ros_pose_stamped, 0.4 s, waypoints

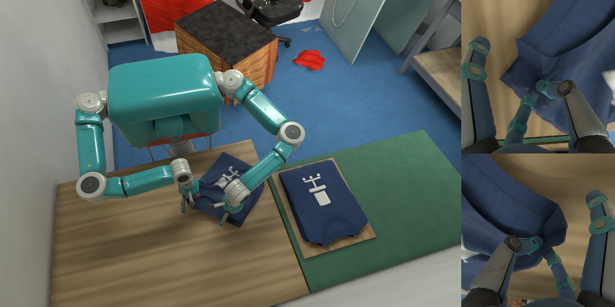R 370 27 84, 9 7 -99, -66 -74 -11, 0, tips 0 -1 120, 75 0 122, 0 13 120, -76 0 121. L 459 168 84, -8 -10 -99, -66 -74 12, 0, tips 0 6 122, 75 0 122, 0 -5 125, -75 0 122. Base. Camera 796 88 1132, -49 12 -86, 23 97 0
right_pose: {position: {x: 0.3700, y: 0.0270, z: 0.0843}, orientation: {x: -0.933, y: 0.356, z: -0.027, w: 0.050}}
right_gripper: {position: 0.0004}
right_thumb: {thumb_x: 0.0000, thumb_y: -0.0009, thumb_z: 0.1201}
right_index: {index_x: 0.0753, index_y: 0.0000, index_z: 0.1217}
right_middle: {middle_x: 0.0000, middle_y: 0.0129, middle_z: 0.1202}
right_ring: {ring_x: -0.0756, ring_y: 0.0000, ring_z: 0.1214}
left_pose: {position: {x: 0.4592, y: 0.1683, z: 0.0841}, orientation: {x: 0.933, y: -0.354, z: -0.020, w: 0.059}}
left_gripper: {position: 0.0000}
left_thumb: {thumb_x: 0.0000, thumb_y: 0.0057, thumb_z: 0.1219}
left_index: {index_x: 0.0754, index_y: 0.0000, index_z: 0.1216}
left_middle: {middle_x: 0.0000, middle_y: -0.0054, middle_z: 0.1246}
left_ring: {ring_x: -0.0753, ring_y: 0.0000, ring_z: 0.1218}
base: {forward: 0.0000, left: 0.0000, turn_left: 0.000}

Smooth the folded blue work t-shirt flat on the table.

right_pose: {position: {x: 0.3709, y: 0.0257, z: 0.0803}, orientation: {x: -0.932, y: 0.356, z: -0.028, w: 0.056}}
right_gripper: {position: 0.0000}
right_thumb: {thumb_x: 0.0000, thumb_y: 0.0231, thumb_z: 0.0971}
right_index: {index_x: 0.0754, index_y: 0.0000, index_z: 0.1217}
right_middle: {middle_x: 0.0000, middle_y: -0.0226, middle_z: 0.0887}
right_ring: {ring_x: -0.0753, ring_y: 0.0000, ring_z: 0.1216}
left_pose: {position: {x: 0.4616, y: 0.1632, z: 0.0817}, orientation: {x: 0.932, y: -0.357, z: -0.025, w: 0.064}}
left_thumb: {thumb_x: 0.0000, thumb_y: -0.0233, thumb_z: 0.0963}
left_middle: {middle_x: 0.0000, middle_y: 0.0358, middle_z: 0.0754}
left_ring: {ring_x: -0.0752, ring_y: 0.0000, ring_z: 0.1216}
